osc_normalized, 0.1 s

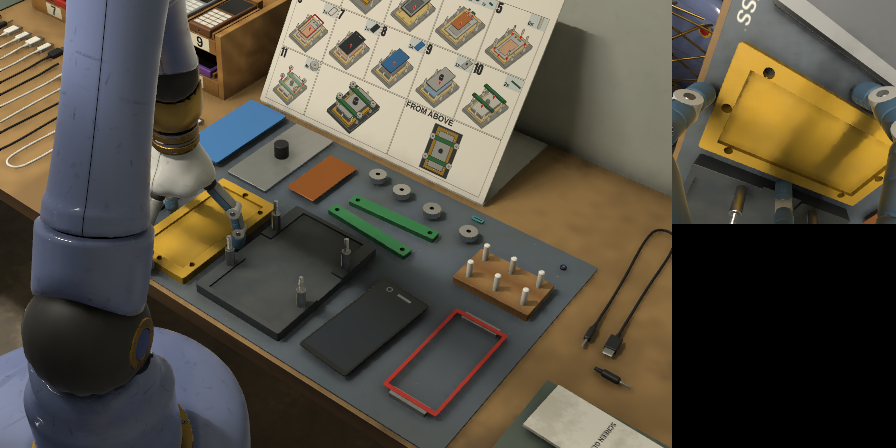R 369 217 18, 0 0 -100, 100 2 0, 123, tips 0 -69 147, 60 34 147, -61 35 147. Base. Camera -268 -530 865, 60 47 -65, 63 -78 2

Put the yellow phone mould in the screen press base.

[0.000, -0.002, -0.004, 0.000, 0.000, 0.000, -0.73, 0.000, 0.000, 0.000, 0.000, 0.000, 0.000, 0.000, 0.000, 0.000, 0.000, 0.000, 0.000]
